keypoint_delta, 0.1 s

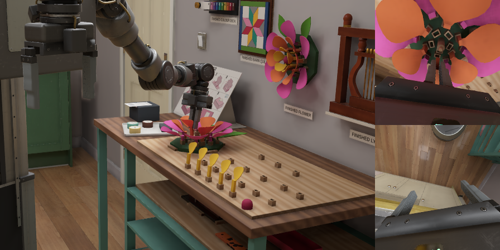R -206 171 908, 0 100 0, 59 0 81, 110. L 34 491 2057, -14 97 -21, 84 0 -55, 10. Base. Camera 1432, 1 23 97, 100 -2 0

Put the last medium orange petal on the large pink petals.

R500500500 L501507500494499501502498496
